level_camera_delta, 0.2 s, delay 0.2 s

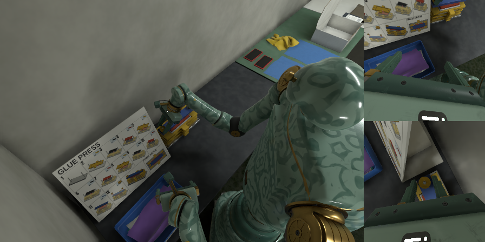R -94 880 623, -43 87 -26, -53 -1 85, 40. L -25 778 285, -14 78 61, 97 -1 24, 110. Base. Camera 992, 0 80 60, 100 0 0

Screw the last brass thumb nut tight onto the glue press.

R499500500500464499500 L500500500
